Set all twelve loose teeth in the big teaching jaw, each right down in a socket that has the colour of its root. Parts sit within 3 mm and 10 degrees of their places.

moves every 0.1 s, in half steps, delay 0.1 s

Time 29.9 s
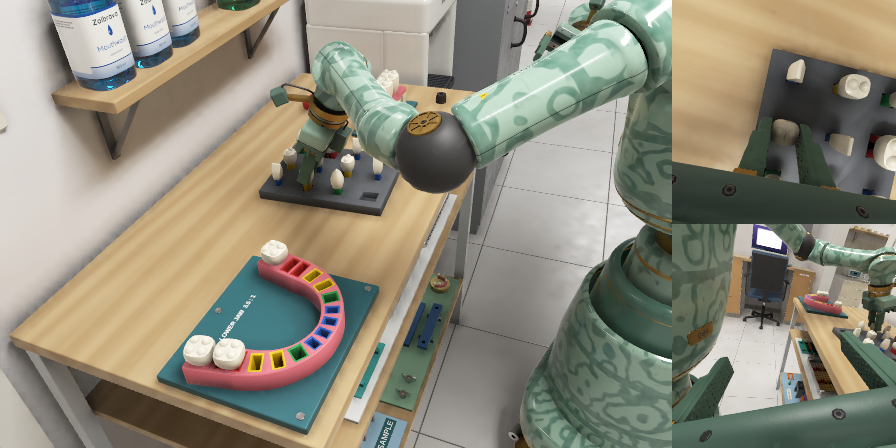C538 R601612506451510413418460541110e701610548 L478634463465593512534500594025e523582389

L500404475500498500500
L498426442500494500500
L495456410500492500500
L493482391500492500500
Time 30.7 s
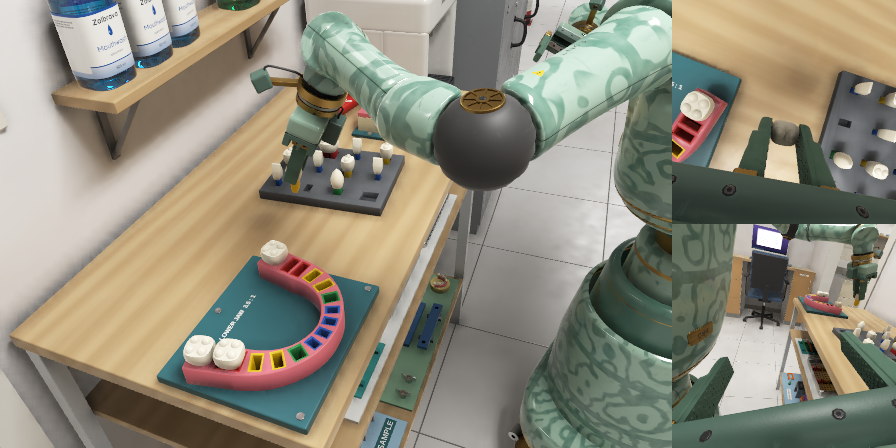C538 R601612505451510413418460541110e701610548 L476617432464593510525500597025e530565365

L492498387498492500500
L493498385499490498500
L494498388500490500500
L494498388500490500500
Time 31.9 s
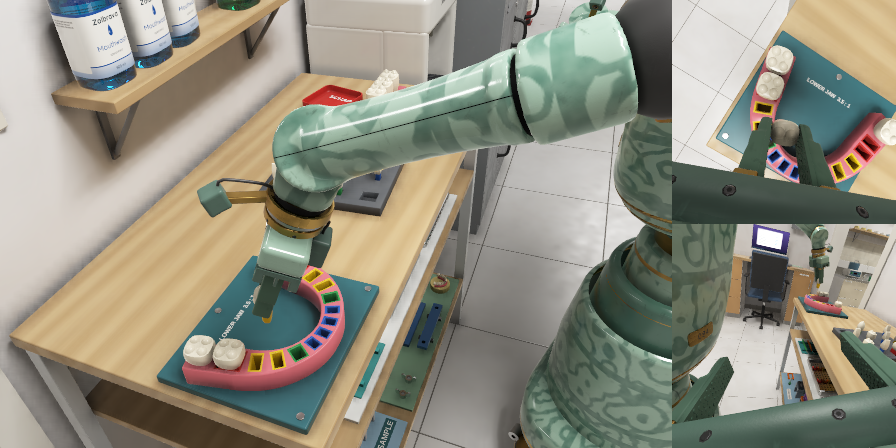C538 R601612505451510413418460541110e701610549 L471617365464593503507499600025e555537343

L499500471
L500498484500498500500
hold
hold
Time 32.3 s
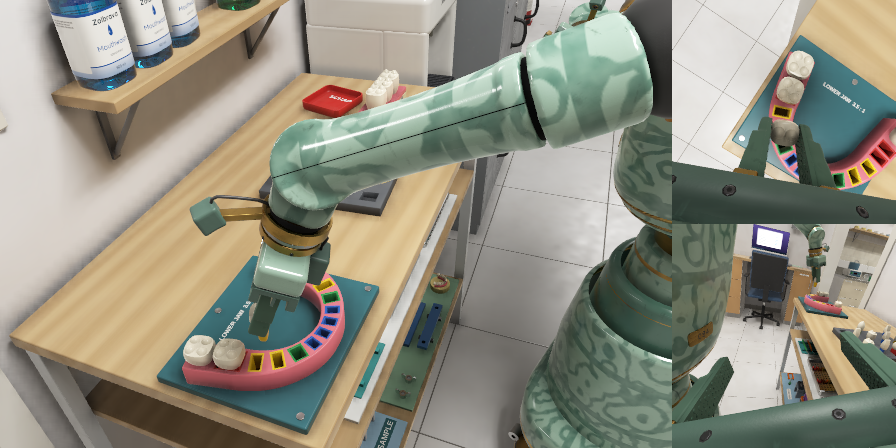C538 R601612505451510413418460541110e701610549 L471617359464593502505500600025e556537343

hold
L487520501
L477540503
L477548503
L485544501
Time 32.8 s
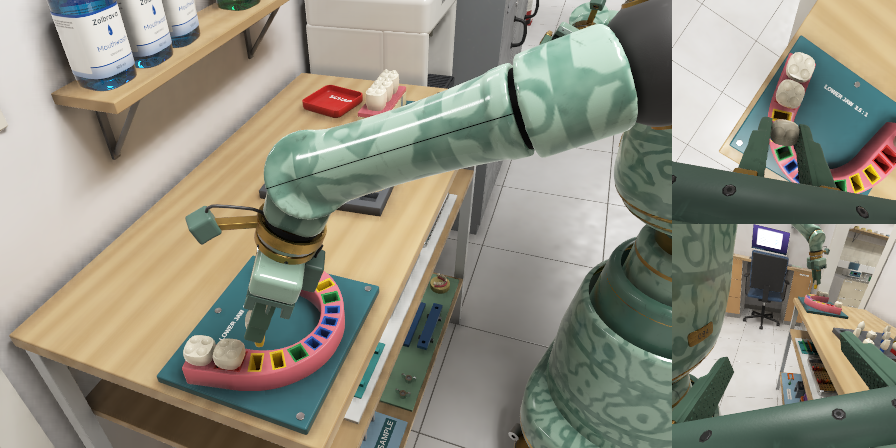C538 R601612505451510413418460541110e701610548 L469621359464593502505500600025e553539344

L496540501
L500538500
L500536500
L500534500
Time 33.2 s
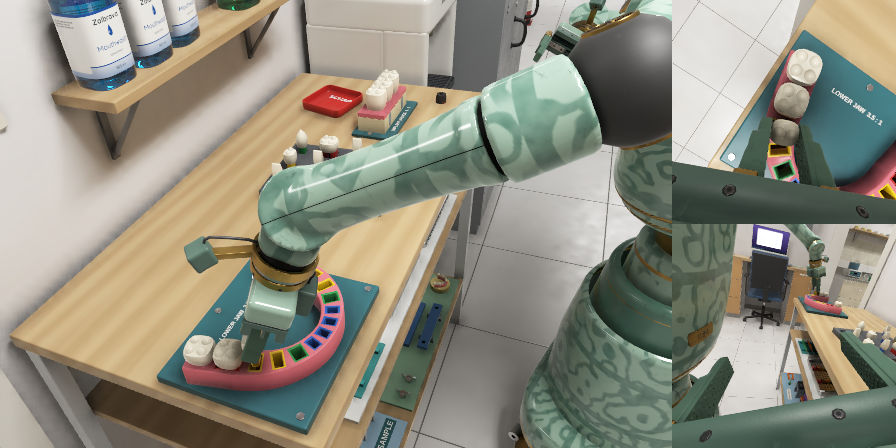C538 R601612505451510413418460541110e701610549 L467630360464593502505500600025e550544346

L502520500
L502506500
hold
hold
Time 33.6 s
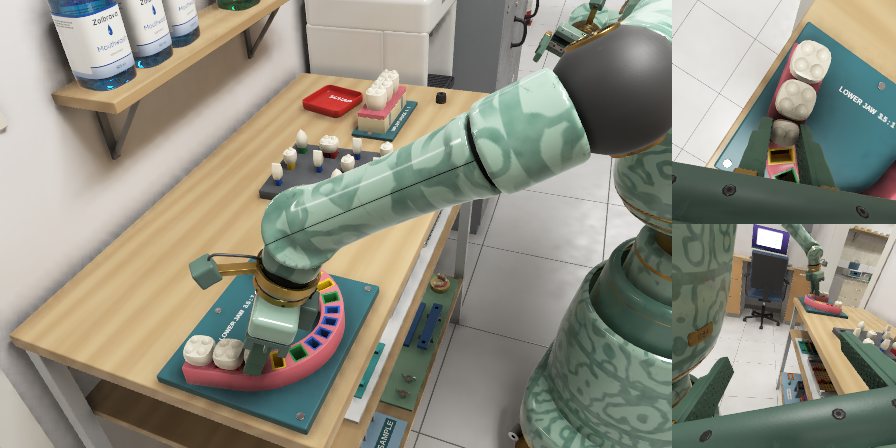C538 R601612505451510413418460541110e701610549 L467634359463593502505500600025e548545346

L500500502500500500511
hold
L500500500
hold
L500484498
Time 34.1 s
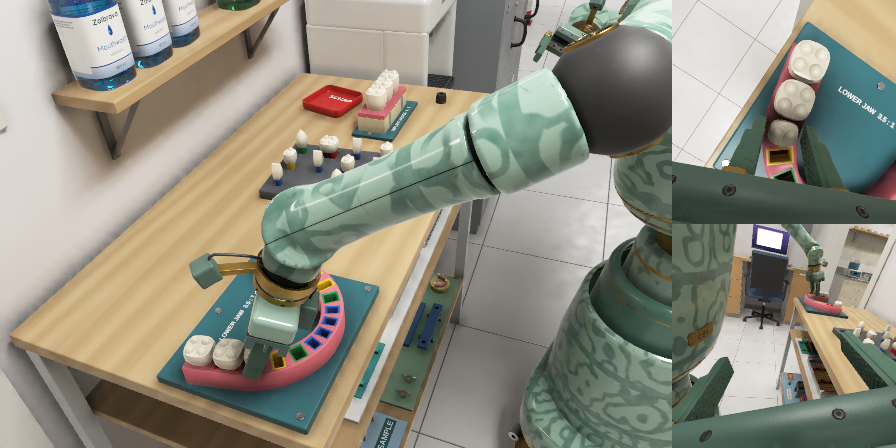C538 R601612505451510413418460541110e701610549 L467634360463593502505500600036e548546346

L500456500
L505434514e521478489
L514428536500502500500e523476489
L519446564500506500500e514482495
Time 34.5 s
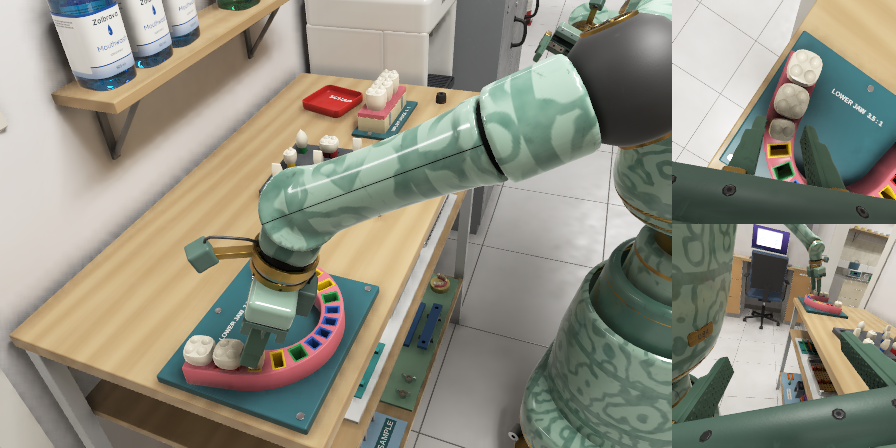C538 R601612505451510413418460541110e701610548 L467627361463593502505500600036e551543345

L526478589499508498500
L527500603500508498500
L529508608500508500500
L532508606500508500500
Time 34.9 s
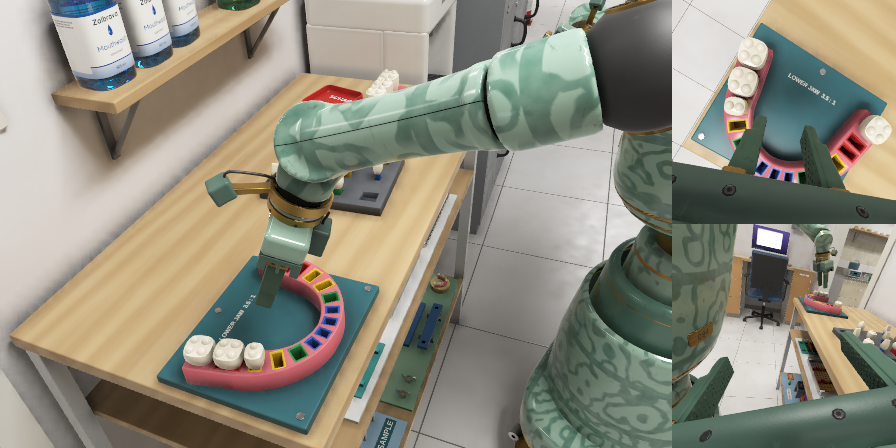C538 R601612505451510413418460541110e701610549 L472620377464593503509500600036e551541345

L531506608500508500500
L531508608500508498503
L531508608502508499500
L532508606502508499500
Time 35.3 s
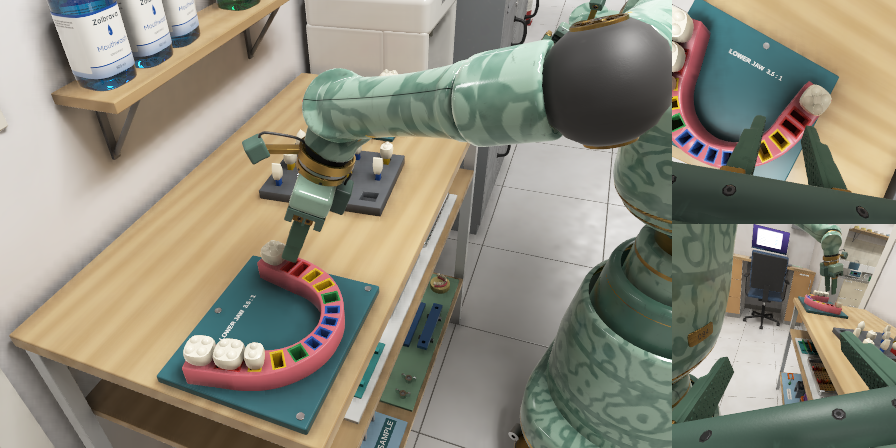C538 R601612505451510413418460541110e701610549 L478622400464593504515501599039e546545348

L532506606500508500500
L531508608500510500500
L529508608500510500500
L530506606500508498500e454562561
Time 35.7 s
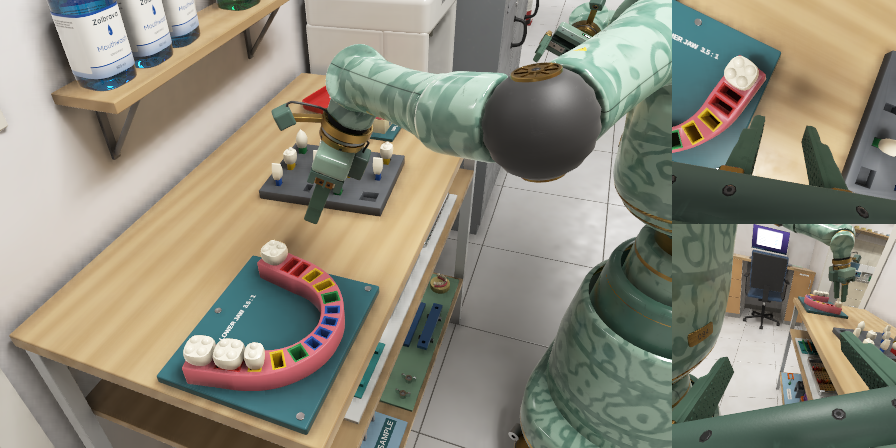C538 R601612505451510413418460541110e701610549 L485624422465593507521501598039e537557355

L532506606500508498500
L530506606500508500500
L530508606500508500500
L532506606500508500500
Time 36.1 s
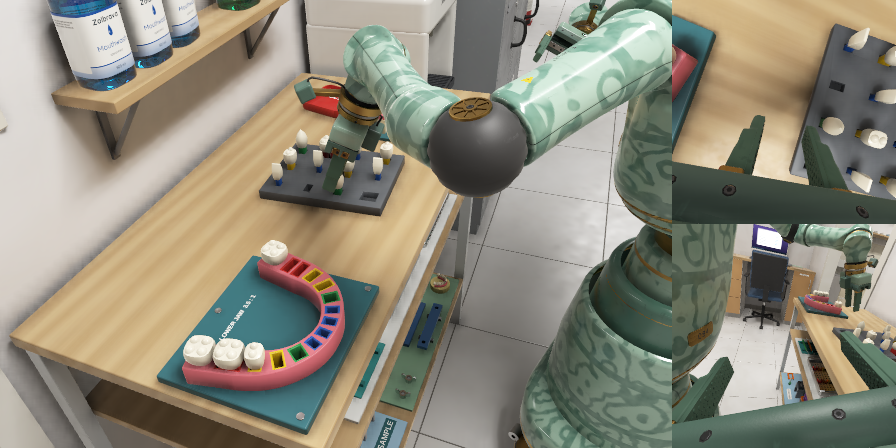C538 R601612505451510413418460541110e701610548 L491625444466594509527501596039e528570369

L531506602500508500500
L525506584502506500500e476512572
L517504558502504500500e482494549
L512500536e487486530
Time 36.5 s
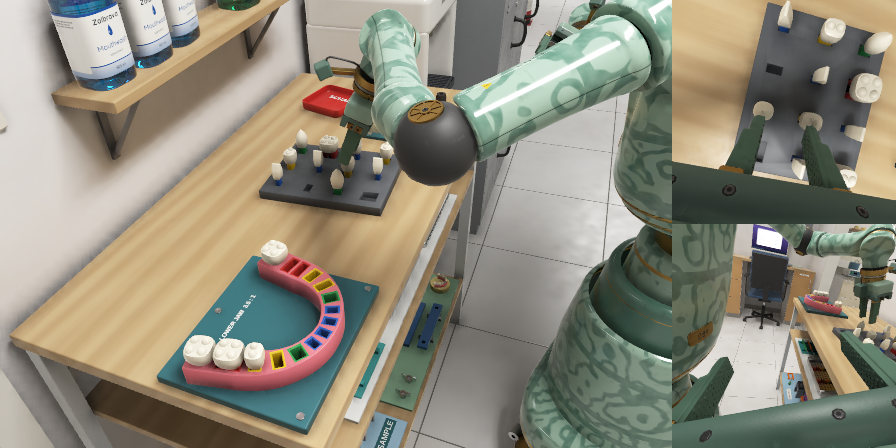C538 R601612506451510413418460541110e701610548 L498626465467594510532501595039e522577387

L510500525500502498500e492494525
L506500518e494494515
L504502509500502500500e498498508
hold
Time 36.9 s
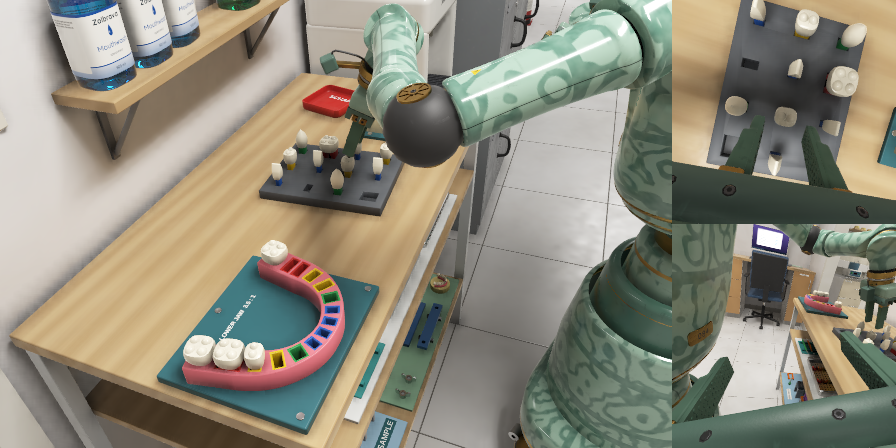C538 R601612506451510413418460541110e701610548 L500627471467594511533501594039e520575393

hold
hold
L500498500
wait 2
L500498500
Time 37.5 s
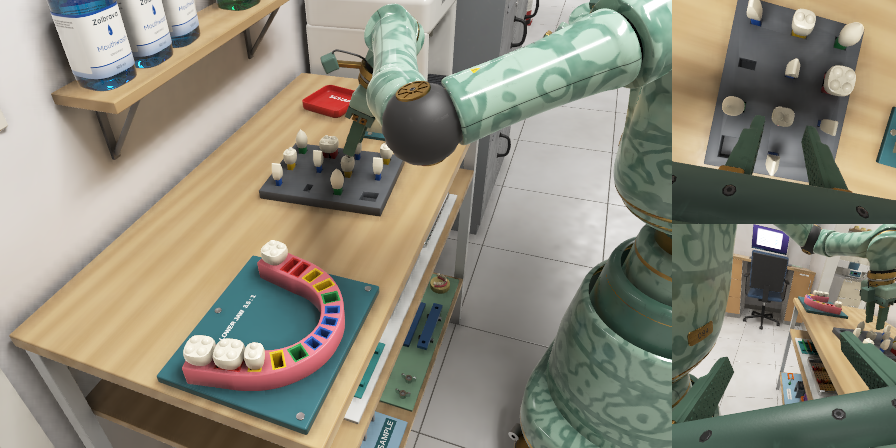C538 R601612505451510413418460541110e701610548 L500627472467594511534501594039e520575393

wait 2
L500498498
L498502500
L489520502
L483540504500500498500
L487548503
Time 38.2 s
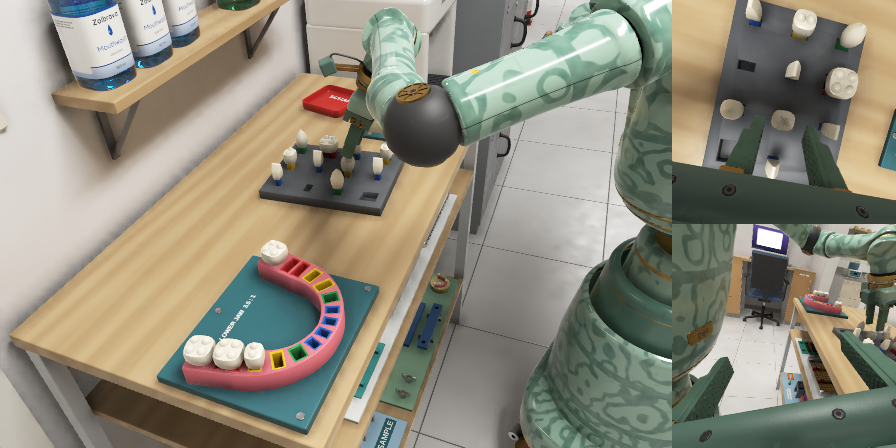C538 R601612505451510413418460541110e701610548 L498629472467594511534501594039e520575393

L496544501
L500528500
L500512500
hold
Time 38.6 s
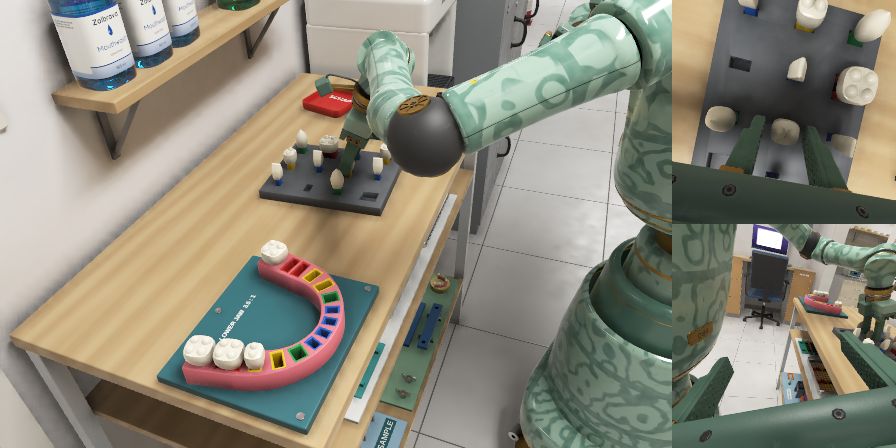C538 R601612505451510413418460541110e701610548 L497637472468594511534500594039e521579394

hold
L500498498500500500461
hold
hold
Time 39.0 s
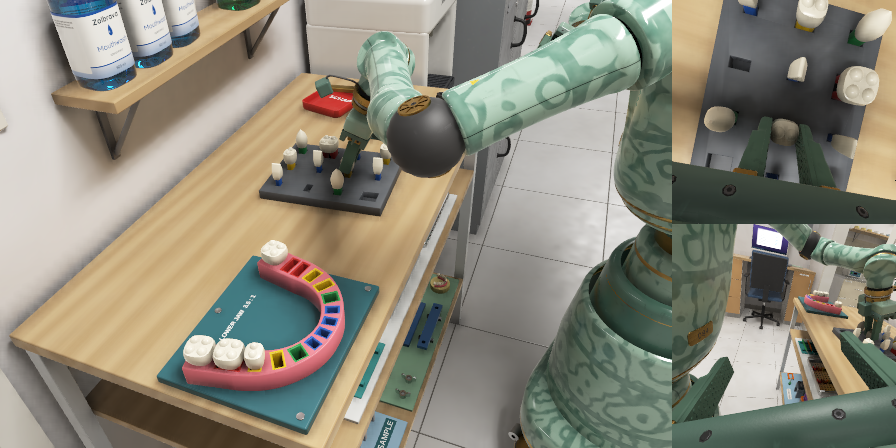C538 R601612506451510413418460541110e701610548 L497637472468594511534500594025e521580394

L500500500
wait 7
L502474500
L502442499
L500414492
L497406477500498500500
